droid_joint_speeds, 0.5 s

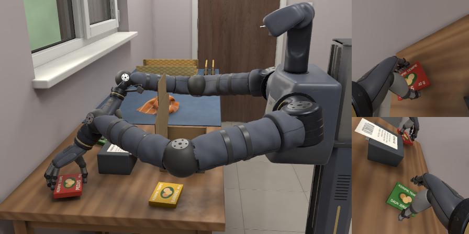R joints 78 24 -61 49 90 -73 -43, 706 -158 832, 0 0 -100, 48 88 0, 96, tips 15 -12 123, 21 106 124, 4 106 125, -13 107 122, -28 104 102. L joints 80 25 -74 63 46 -74 56, 739 201 814, 0 0 -100, -95 -30 0, 75, tips 15 -2 124, 21 -92 125, 4 -92 125, -13 -92 121, -27 -89 109. Torso joints 532. Base. Camera 294 1116 1368, 11 -93 -34, -99 -11 -1

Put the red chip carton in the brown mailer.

[0.00, 0.00, 0.00, -0.01, 0.00, 0.00, -0.01, 0.00, 0.000, 0.000, 0.000, 0.000, 0.000, 0.000, 0.000, 0.000, 0.000, 0.000, 0.000, 0.000, 0.000, 0.000, 0.000, -0.04, 0.68, 0.13, 1.09, 0.35, -0.08, -0.32, 0.37, 0.000, 0.000, 0.000, 0.000, 0.000, 0.000, 0.000, 0.000, 0.000, 0.000, 0.000, 0.000, 0.000, 0.000, 0.000, 0.002, 0.000, 0.000, 0.000]
